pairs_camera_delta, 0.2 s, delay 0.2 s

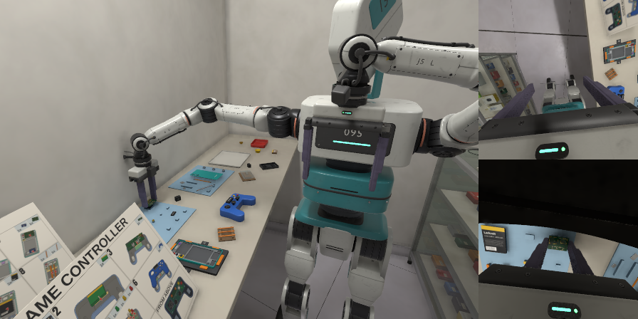R -377 173 1097, 1 92 38, 32 -37 87, 50. L 219 42 581, 1 92 38, -91 -15 39, 128. Base. Camera 611, -1 -92 -38

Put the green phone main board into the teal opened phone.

R: position x=+35 y=-23 z=-61 rotation rx=+0.0 ry=+0.0 rz=+0.1 grip=-2 | L: position x=+0 y=+0 z=+0 | base forward=+0 left=+0 turn_left=+0.0
